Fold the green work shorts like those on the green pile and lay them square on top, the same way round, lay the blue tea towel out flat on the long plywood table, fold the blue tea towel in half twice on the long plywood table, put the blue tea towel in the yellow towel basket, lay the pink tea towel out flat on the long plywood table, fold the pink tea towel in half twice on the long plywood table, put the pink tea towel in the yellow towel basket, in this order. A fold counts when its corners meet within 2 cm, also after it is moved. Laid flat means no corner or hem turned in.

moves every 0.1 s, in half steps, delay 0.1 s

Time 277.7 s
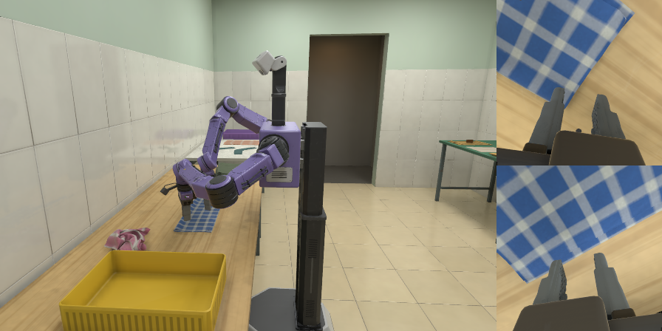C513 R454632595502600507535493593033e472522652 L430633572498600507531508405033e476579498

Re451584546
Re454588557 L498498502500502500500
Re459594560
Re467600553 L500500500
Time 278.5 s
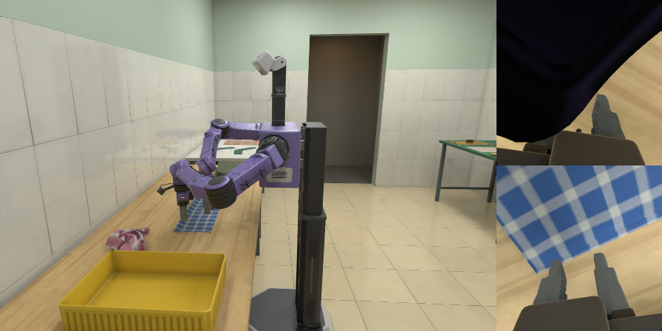C513 R454633590502600507529493595033e460554666 L428634573499600507524508403033e475579499

R496518426502476500500e511560433 L469508505502534500500
R498518418502474498500e517550422 L463510502502540500500
R498518427502476498500e520538430 L463510502502538500500
R500514441500480500500e518526440 L469510505502534502500
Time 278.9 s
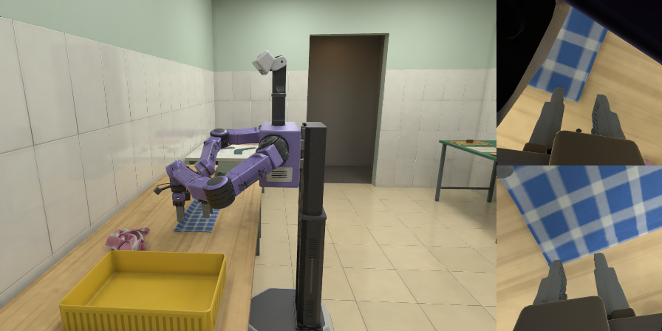C513 R453635581502600508519492598033e461561658 L424635573500600508510508401033e474580501

R499510457500486500500e516518456 L475506506500526502500
R501508470500490500500 L483506505500518502500
R501504482 L489502502500510500500
R500502490
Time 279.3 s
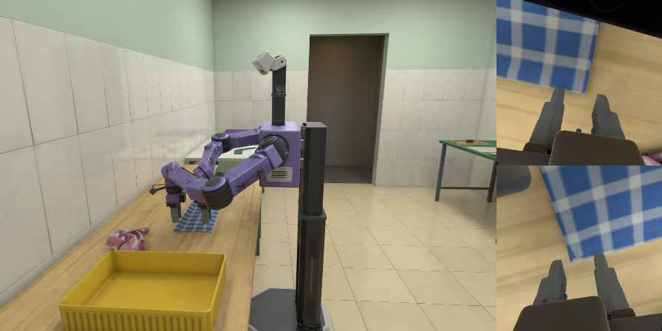C513 R453637573502600509510491599033e464565649 L420636574501600508494508401033e472582504

L498500500
hold
hold
hold
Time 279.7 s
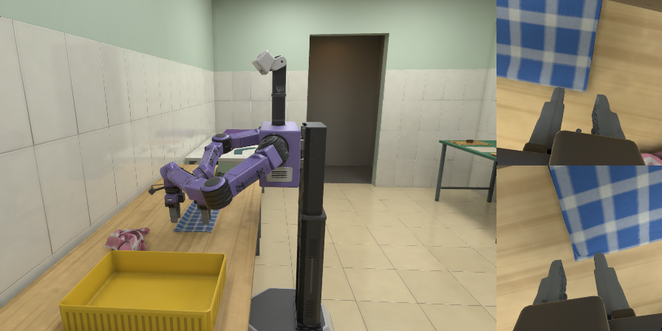C513 R453638572501600509509491599033e464565648 L419636574501600509492509401033e471582504

R500504502 L502504500
R502508502 L502508502
R501510504 L504512503
R501512504498498502500 L504514503
R501512504 L506514503
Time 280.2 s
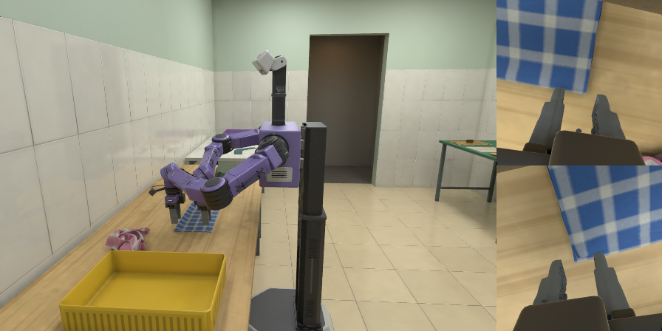C513 R453639572501600509509491599033e464566648 L419637574501600509492509401033e472582504

R504514503 L506514503500498502500
R504512503 L505514505
R502512502500498500500 L504516503
R500512502 L504516503
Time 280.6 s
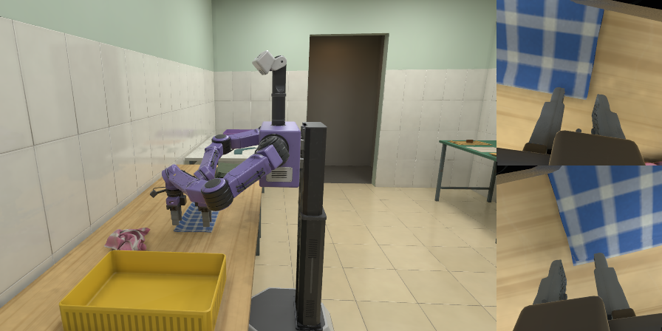C513 R453641573501600508508492599033e464566649 L420640574500600508492508401033e472583504

R500514502498498500500 L504516503
R502514502 L504516503498498500500e501512504
R502514502 L502516500e503514505
R502514502500498502500 L500516500
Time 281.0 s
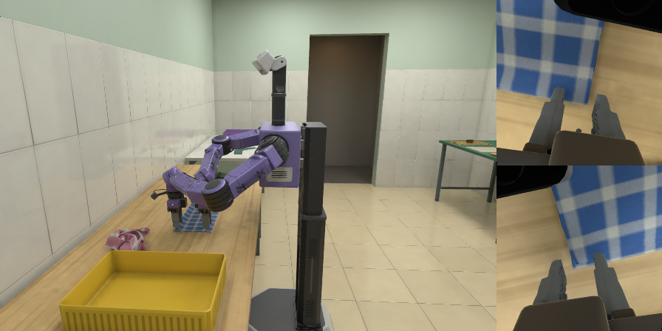C513 R453643573501600508507492599033e464567649 L420642575500600508493508401033e472584504

R500514500 L500514500500500500500
R500514500 L500514500
R500512500500500500500 L500514500
R500510500 L500512500
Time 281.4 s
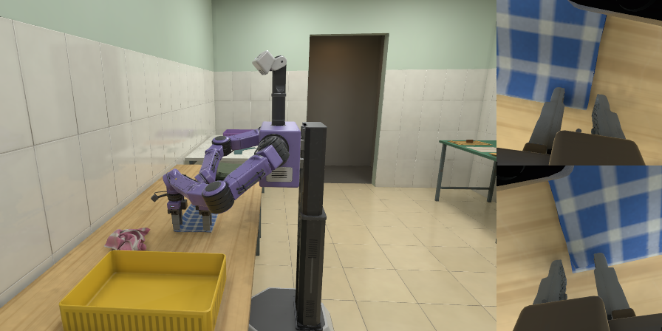C513 R453645573500600508506492600033e464569649 L420645575500600508493508401033e473586505

R500510500 L500512500
R500512500 L500512500
R500512500e502514500 L500514500
R500514500 L500514502
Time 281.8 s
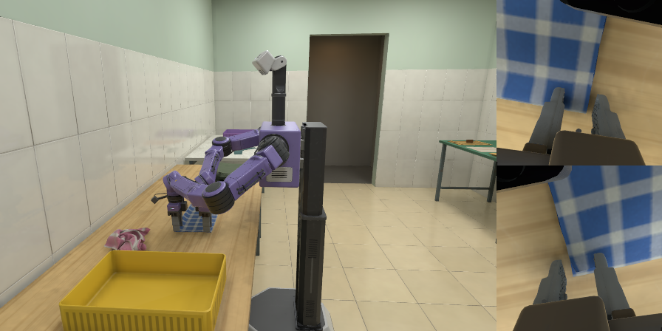C513 R453647573500600508507492599033e465569649 L420647575500600508493508401033e473586505

R500514500 L502514502
R500512500 L500514500
R502512500 L502514500
R502512500 L500512500
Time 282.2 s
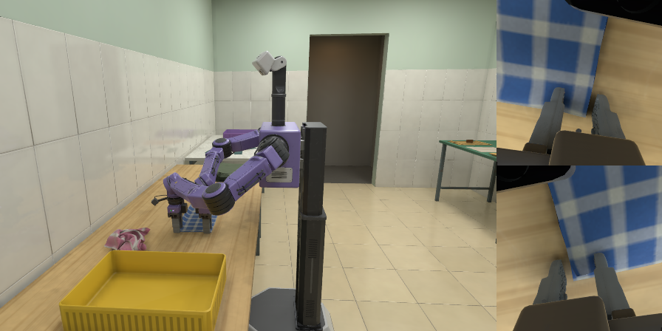C513 R453649573500600508506492600033e465571649 L420649575500600508493508401033e473587506

R500500500 L500500500
hold
hold
hold
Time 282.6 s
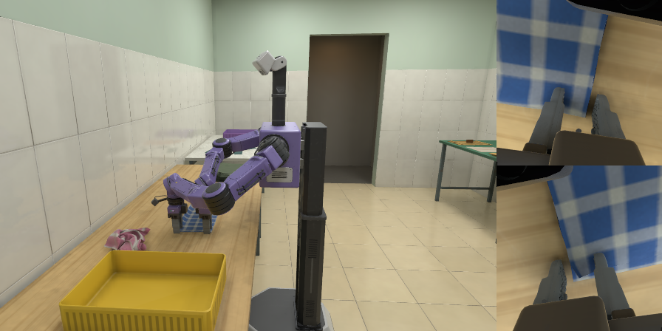C513 R453649573500600508506492600033e465571649 L420649575500600508493508401033e473587506

hold
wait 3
R500502500500500500497 L502502500500500500497
R502504502 L502504502
R501504504500500500496 L501504504500500500497
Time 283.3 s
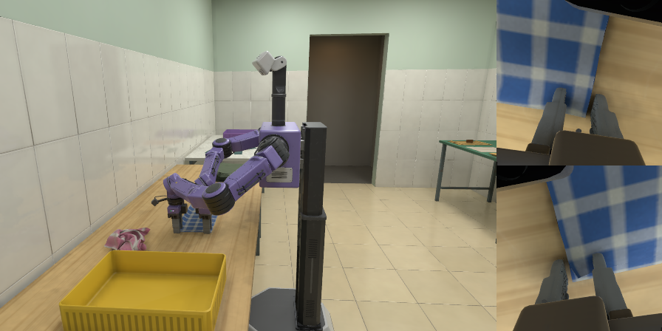C513 R453649573500600508506492600030e465571649 L420649575500600508493508401030e473587506

L501504506
R501502506500500500497 L501504508500500500495
R501504508
R501504508500500500495 L501504508500500500497
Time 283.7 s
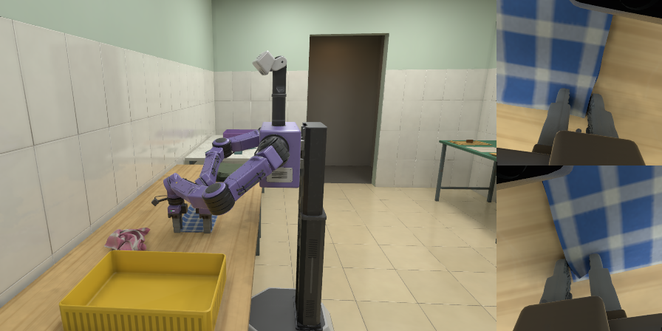C513 R453649573500600508506492600023e465571649 L420649575500600507493507401023e473587506

L501504508
R499504508500500500497 L501504508502500500494
hold
R499504508500500498494 L501504506500500500495
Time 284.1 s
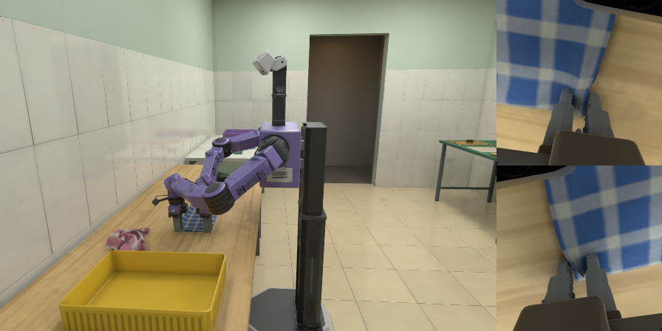C513 R454649574500600508506493600018e464571650 L421649576500600508493508401017e472587506

R499502508 L499504506
R501504508 L499504508
L499504506
hold
